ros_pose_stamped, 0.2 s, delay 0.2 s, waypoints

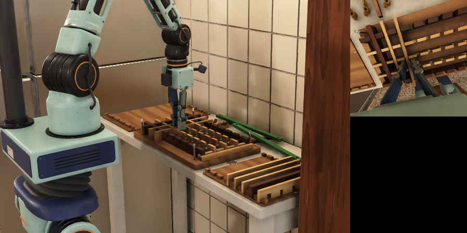R 425 129 57, 1 0 -100, 1 -100 0, 16. Base. Camera -465 -1295 590, 50 81 -29, 85 -53 -3
pose: {position: {x: 0.4248, y: 0.1292, z: 0.0566}, orientation: {x: 1.000, y: 0.003, z: 0.003, w: 0.000}}
gripper: {position: 0.0160}
base: {forward: 0.0000, left: 0.0000, turn_left: 0.000}

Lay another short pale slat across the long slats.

pose: {position: {x: 0.4245, y: 0.1017, z: 0.0816}, orientation: {x: 1.000, y: 0.003, z: 0.003, w: -0.002}}
base: {forward: 0.0001, left: 0.0000, turn_left: 0.000}
